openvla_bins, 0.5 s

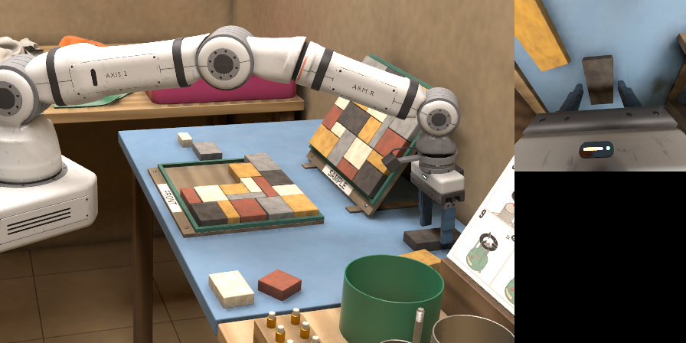R 325 102 1487, 7 91 40, -31 -36 88, 65. Camera 661, 5 -93 -37

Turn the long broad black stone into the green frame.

127 137 132 128 128 128 151
